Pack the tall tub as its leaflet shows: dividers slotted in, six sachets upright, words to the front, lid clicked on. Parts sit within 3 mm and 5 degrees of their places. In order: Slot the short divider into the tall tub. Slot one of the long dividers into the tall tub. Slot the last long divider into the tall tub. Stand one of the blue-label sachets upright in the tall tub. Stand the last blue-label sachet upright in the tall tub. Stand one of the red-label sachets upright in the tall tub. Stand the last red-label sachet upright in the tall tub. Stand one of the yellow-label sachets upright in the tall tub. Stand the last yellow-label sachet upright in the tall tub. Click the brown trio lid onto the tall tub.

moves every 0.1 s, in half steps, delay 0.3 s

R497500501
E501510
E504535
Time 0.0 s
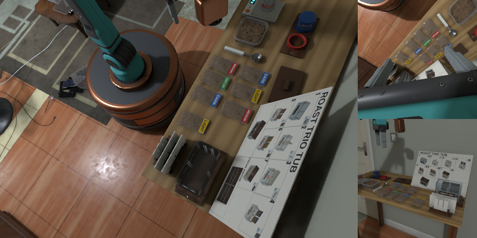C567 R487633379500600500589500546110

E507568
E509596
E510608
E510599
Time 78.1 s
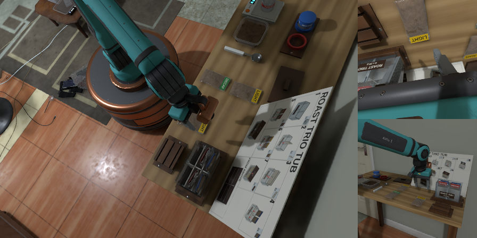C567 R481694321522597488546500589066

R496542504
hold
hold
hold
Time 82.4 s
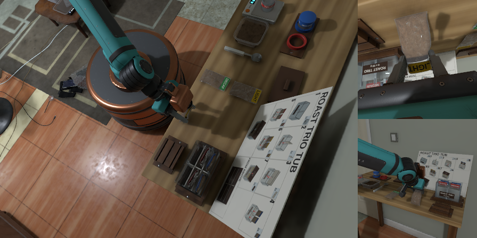C567 R473695327559575469547500588046

R497384393481502469500
R498396378482502467500
R499416364482502467500
R500434354482502467500
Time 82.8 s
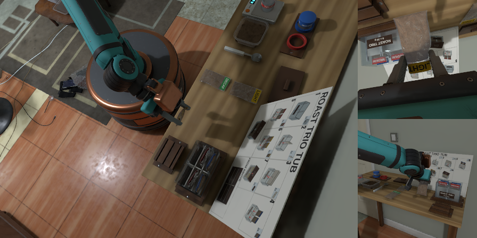C567 R472677317569562463548500588046

R500454350480502468500
R501472351481502469500
R498486371486502474500
R499494398488502479500
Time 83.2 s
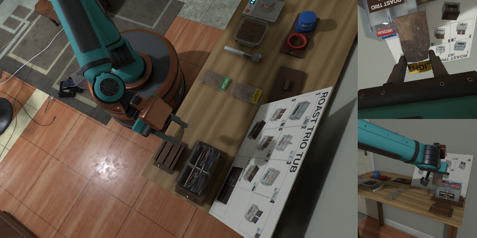C567 R472663296578545457548500588046

R496498436492502486500
R498498467
hold
hold
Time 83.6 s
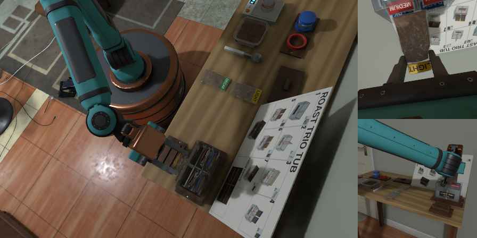C567 R473661276583531454549500587046

hold
hold
hold
hold
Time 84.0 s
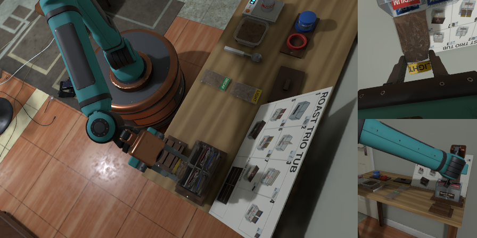C567 R473660273583529453549500587046

hold
R496518498502500503500
R496538493503500505500
R496556493503500505500
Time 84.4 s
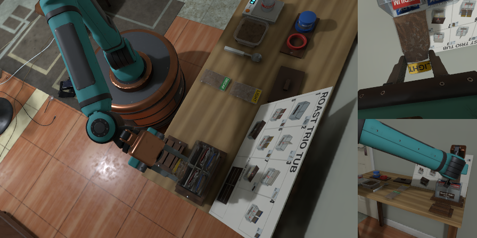C567 R473660273583529453549500587046

R495566496
R497572499
R497574499
R499570503
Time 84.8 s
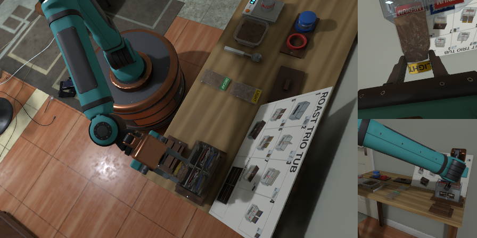C567 R473666272583531453549500587046

R499560503
R498542504
hold
hold
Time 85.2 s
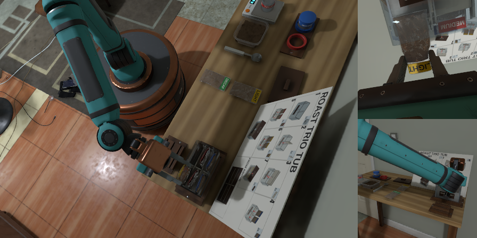C567 R473677272583531453549500587046

hold
hold
R498500501500500500520
hold
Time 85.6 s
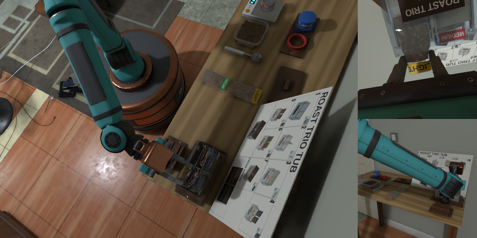C567 R473681273583531453549500587046

hold
hold
hold
hold
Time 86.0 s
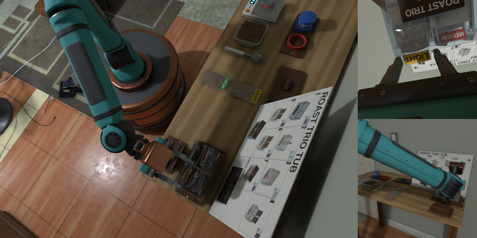C567 R473681273583532453549500587066

hold
hold
hold
R495484507502500503500
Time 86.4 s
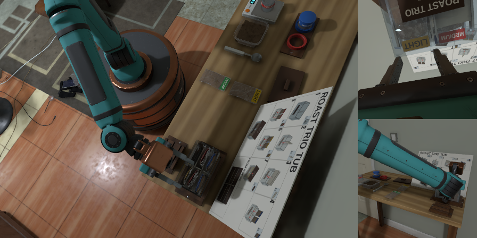C567 R473681273583532453549500587066

R496468518504500507500
R511462540508498514500
R530470561512498521500
R553484583516498528500
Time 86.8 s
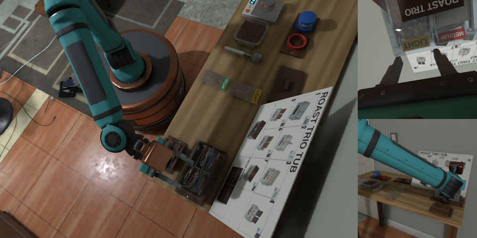C567 R473680273582533453549500587066

R571496598519498535500
R580506609521498539500
R585512613522498540500
R584516614522500540500
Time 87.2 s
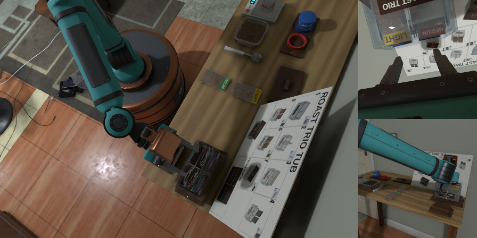C567 R478676283578545457548500588066

R583520616522500541500
R582526615522500541500
R584530614522498541500
R583536612522498541500
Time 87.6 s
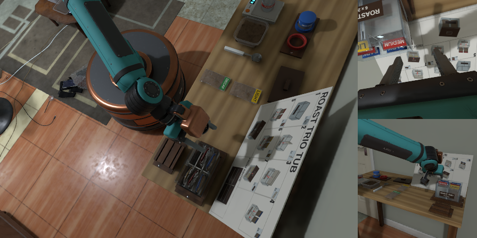C567 R492678300567565464547500588066

R583538612522498541500
R579542612521498541500
R581546611521498541500
R580552610521498541500
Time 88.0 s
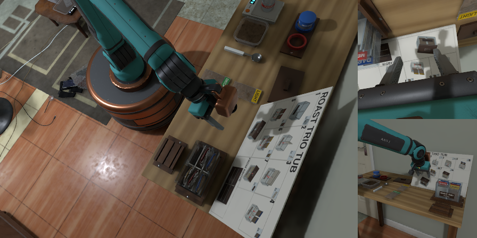C567 R506683318551582474547500589066

R579558608521498541500
R571570598521498541500
R560580586522498538500
R543580561517498529500
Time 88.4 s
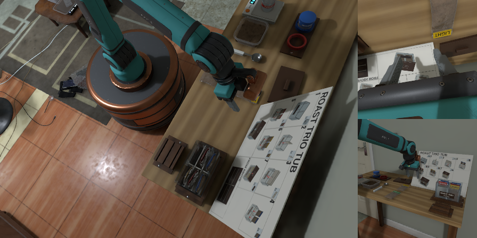C567 R519690336531594484546500589066

R524572539512500519500
R510548520507500510500
hold
hold
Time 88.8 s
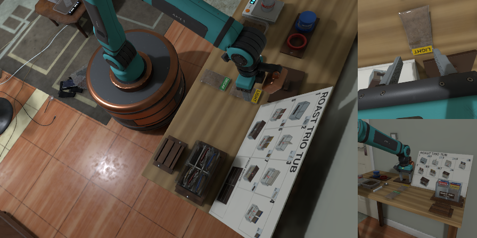C567 R529702348512599494545500589066

hold
hold
R500516500500502500500
R502530499497506499500
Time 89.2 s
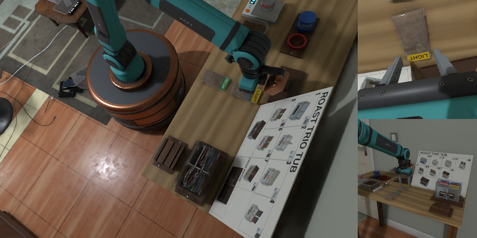C567 R530707350509599496545500589066

R502544499
R500544500
R498532501
R498518501
hold
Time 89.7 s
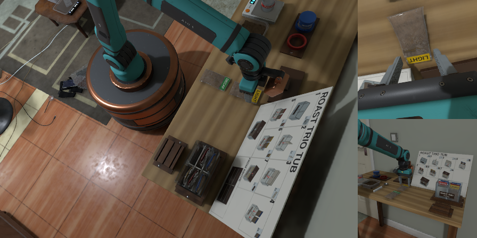C567 R530710350509599495547500588066

R498502501500500500482
hold
hold
R497500499500500500497
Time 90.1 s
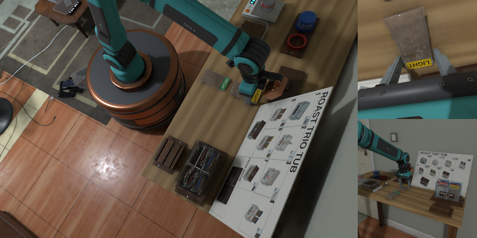C567 R530714350509599495547500588066

hold
hold
hold
hold
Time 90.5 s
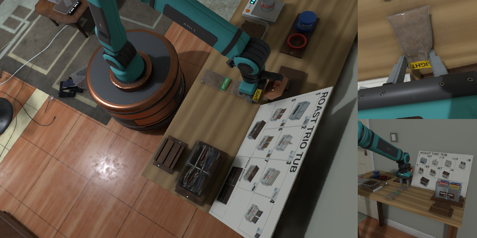C567 R530714350509599495547500588047

hold
hold
R495480503499500498500
R493462504497500495500
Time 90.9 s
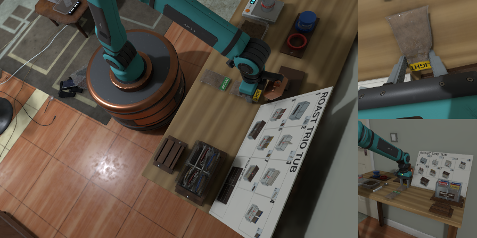C567 R530714350509599495547500588046

R489452506494500489500
R488456507491500482500
R487464505487500475500
R487468505484500470500
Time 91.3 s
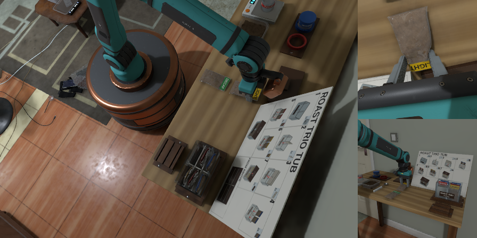C567 R530711350510599494547500588046

R487474505483500468500
R488476507483500468500
R488478507483500468500
R486478508483500468500
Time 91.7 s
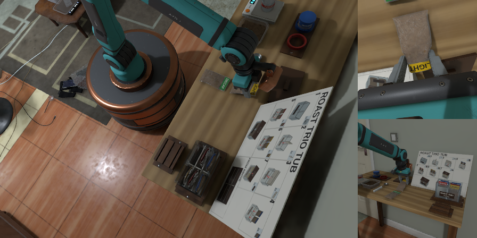C567 R528705350523597488547500588046

R484480509482500467500
R482480509482500467500
R481482508482500467500
R481480508483500468500
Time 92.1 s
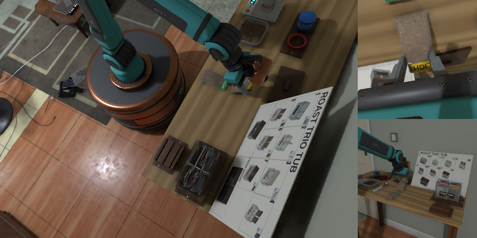C567 R527702351539590479547500588046

R477470508485500472500
R472454504487500475500
R463428486488500477500
R453406464487502475500
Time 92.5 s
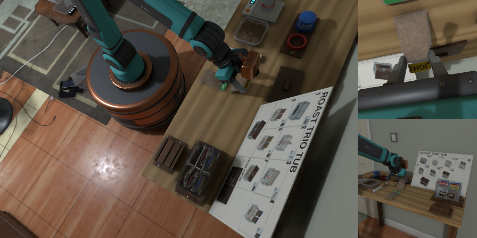C567 R524699353554579471547500588046

R447392440486502474500
R443388424485502472500
R440392410485502472500
R436402400485502472500
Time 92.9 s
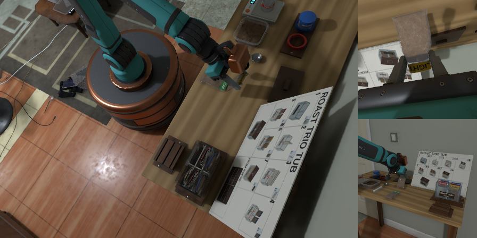C567 R519688350563569466548500588046

R432416392483502473500
R428428386483502473500
R426442381483502473500
R423454376482502471500
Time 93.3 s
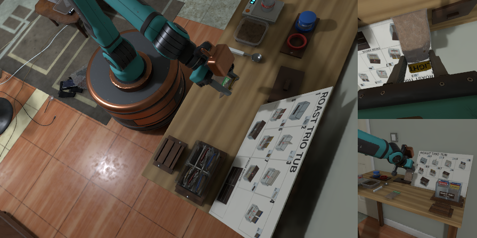C567 R510671336573556461548499588046

R420470373482502471500
R420482371482502471500
R419490371484502470500
R421492377485502472500
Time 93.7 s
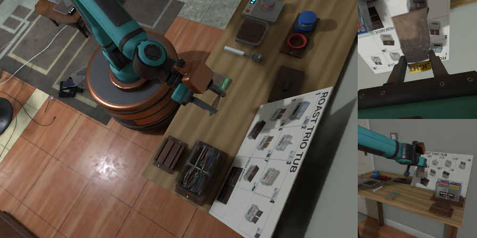C567 R499662318580542456548500588046

R432496394485502476500
R445496416488502482500
R464498447
R478498473496502493500
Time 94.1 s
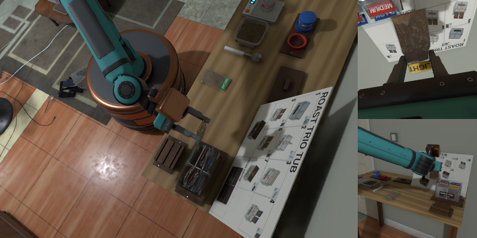C567 R487661298585526453549499587046

hold
hold
hold
R497500499
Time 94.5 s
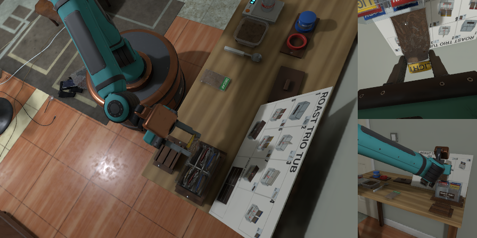C567 R482660289586518452549500587046

hold
hold
R495516499500498496500
R494534497500498491500
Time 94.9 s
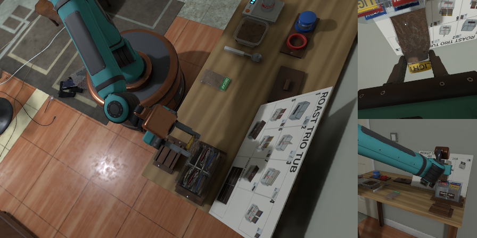C567 R482660289586518451549500587046

R494554497
R496564497
R497570499
R498572501
R498568501
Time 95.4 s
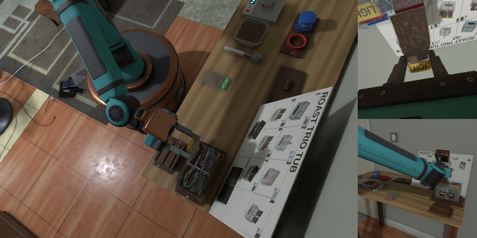C567 R481665289586515452549499587046

R497560504
R499542503
hold
R497510502
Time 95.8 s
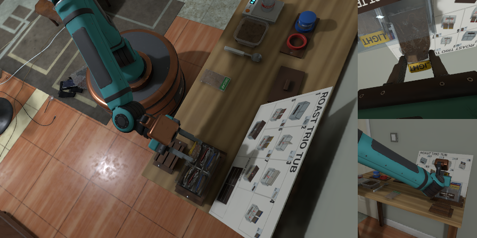C567 R481675288587514452549498587046

hold
hold
R497500499
hold
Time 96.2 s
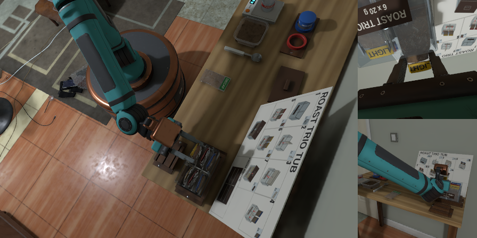C567 R482681289587514452549498587046

hold
R497500502500500500520
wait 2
R497500499
hold
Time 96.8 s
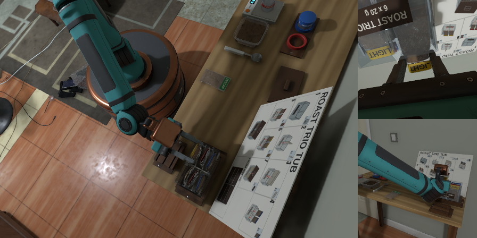C567 R481681289587515452549498587058

hold
hold
hold
hold
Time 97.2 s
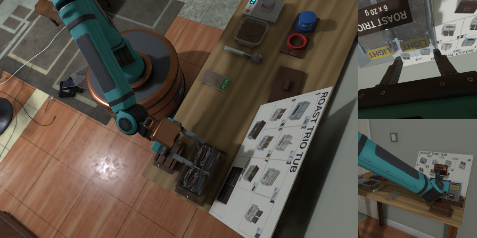C567 R481681289587515452549498587066

hold
R496482509501500502497
R500466516504500507500
R519460533509498516500
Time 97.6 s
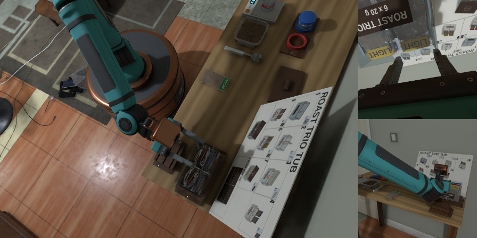C567 R481681289587515452549498587066

R541470548514498524500
R566486562517498531500
R582494574520498537500
R586502574519498540500
